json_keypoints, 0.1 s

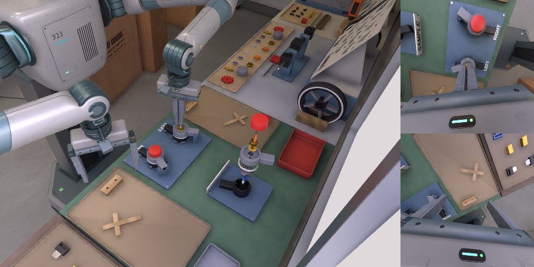R 488 -240 948, 0 0 -100, -60 -80 0, 128. L 506 58 917, -1 1 -100, -95 -32 0, 4. Base. Camera 940 -518 1642, -35 58 -74, 83 55 4
{"right": {"points": [487.9, -239.8, 1068.1, 532.4, -180.5, 948.1, 443.8, -299.0, 948.0]}, "left": {"points": [506.6, 57.4, 1037.0, 494.6, 54.5, 917.0, 517.1, 62.0, 916.9]}, "base": [0.0, 0.0, 0.000]}

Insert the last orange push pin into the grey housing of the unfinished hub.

{"right": {"points": [487.8, -239.6, 1068.2, 532.4, -180.2, 948.3, 443.8, -298.8, 948.0]}, "left": {"points": [511.9, 46.6, 1022.2, 502.4, 42.5, 902.2, 520.6, 50.7, 902.2]}}
